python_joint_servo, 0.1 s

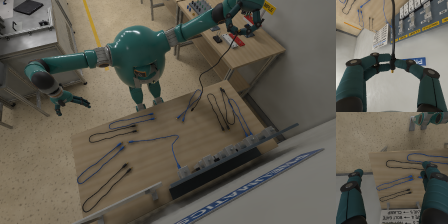R joints -12 99 58 108 110 -114 -64, 315 -464 255, 0 0 -100, 0 100 0, 126, tips 0 -75 146, 12 74 147, -12 74 147. L joints 146 74 -64 52 119 -97 -105, 510 264 628, 54 -59 -61, 74 68 0, 7, tips 0 14 130, 12 -10 131, -12 -10 131. Torso joints 445. Base. Camera 872 -173 974, -42 20 -88, 40 92 2
right.servo_j([-0.203, 1.732, 1.020, 1.890, 1.916, -1.996, -1.111])
right.gripper.move(0.126)
right.move_thumb(0.000, -0.075, 0.146)
right.move_index(0.012, 0.074, 0.147)
right.move_middle(-0.012, 0.074, 0.147)
left.servo_j([2.542, 1.287, -1.121, 0.914, 2.074, -1.701, -1.839])
left.gripper.move(0.007)
left.move_thumb(0.000, 0.014, 0.130)
left.move_index(0.012, -0.010, 0.131)
left.move_middle(-0.012, -0.010, 0.131)
torso.move(0.445)
base.move(0.000, 0.000, 0.000)

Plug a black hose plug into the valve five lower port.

right.servo_j([-0.202, 1.733, 1.020, 1.890, 1.917, -1.995, -1.110])
left.servo_j([2.562, 1.263, -1.118, 0.863, 2.060, -1.717, -1.856])
left.gripper.move(0.000)
left.move_thumb(0.000, 0.000, 0.121)
left.move_index(0.012, 0.002, 0.123)
left.move_middle(-0.012, 0.002, 0.123)
